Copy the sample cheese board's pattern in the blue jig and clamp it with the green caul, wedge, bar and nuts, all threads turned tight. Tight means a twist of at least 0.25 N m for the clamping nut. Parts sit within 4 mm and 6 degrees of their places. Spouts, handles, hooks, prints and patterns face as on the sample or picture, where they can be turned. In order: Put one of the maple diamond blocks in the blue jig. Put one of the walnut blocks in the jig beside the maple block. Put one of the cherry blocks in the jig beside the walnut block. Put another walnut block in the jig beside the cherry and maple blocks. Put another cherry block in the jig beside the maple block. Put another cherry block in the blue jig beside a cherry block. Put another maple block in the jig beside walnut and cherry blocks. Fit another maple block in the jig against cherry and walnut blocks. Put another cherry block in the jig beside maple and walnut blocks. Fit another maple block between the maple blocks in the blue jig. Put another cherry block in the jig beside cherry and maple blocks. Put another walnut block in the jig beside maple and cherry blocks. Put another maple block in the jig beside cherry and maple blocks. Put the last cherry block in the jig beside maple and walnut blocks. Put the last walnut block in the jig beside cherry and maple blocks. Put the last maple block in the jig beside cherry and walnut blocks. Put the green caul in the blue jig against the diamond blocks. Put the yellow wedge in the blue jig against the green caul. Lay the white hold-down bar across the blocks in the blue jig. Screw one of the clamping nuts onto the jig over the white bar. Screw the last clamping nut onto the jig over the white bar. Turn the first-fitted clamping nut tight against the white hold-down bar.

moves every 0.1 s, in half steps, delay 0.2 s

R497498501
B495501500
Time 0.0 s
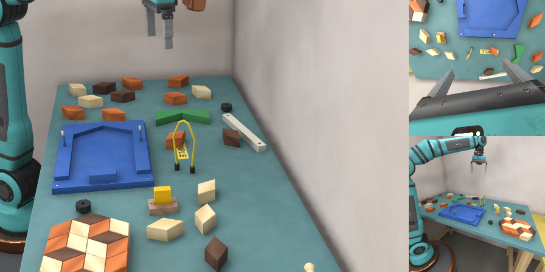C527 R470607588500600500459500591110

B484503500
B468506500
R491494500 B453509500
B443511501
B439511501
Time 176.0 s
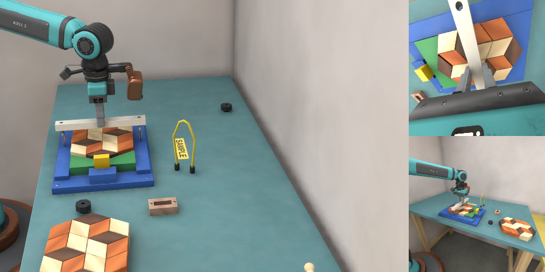C527 R427670604500600500484500599025

R500512500
R500508500498500498500
hold
hold
hold
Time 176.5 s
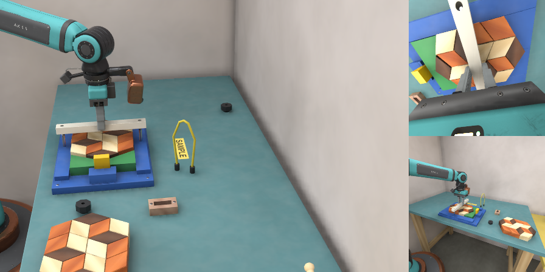C527 R427672603500600500484500599025

hold
R496508501
R496520501
R496530501
R498532500
R500526500
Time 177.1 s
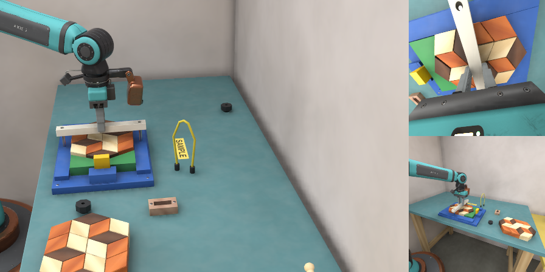C527 R427674604501600499484501599025

R498518500500500500513
hold
hold
hold
hold
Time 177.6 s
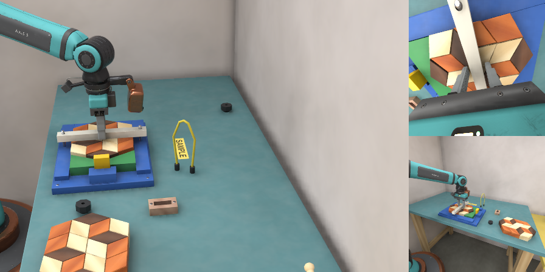C527 R427679603500600500484501599038

hold
R498470502
R499442496
R498420463500490500500
R498416425500478500500
R497434382500466500500
R498454353500458500515
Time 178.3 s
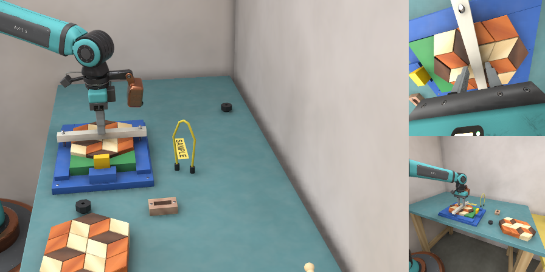C527 R427673603501600499484501599038

R496474337500452500500
R495486329500450500500
R494500327497450501500
R493516330497450501500
R495540334497452501500
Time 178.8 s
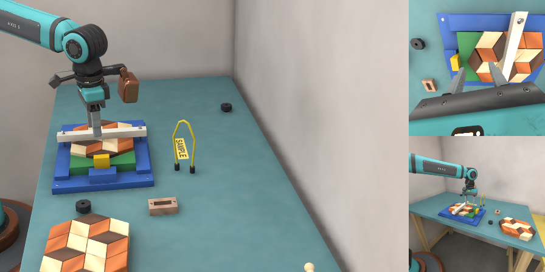C527 R427664577501600501459500591053

R495560344497454501500
R496576357497458500500
R496580374499464502500
R496570400499470501500
R497552426500478500500
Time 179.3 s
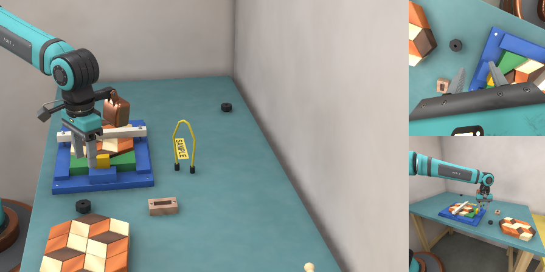C527 R426673544500600500431500572053

R497534453499486499500
R498518473499492498500
R498508486
R498502494
hold
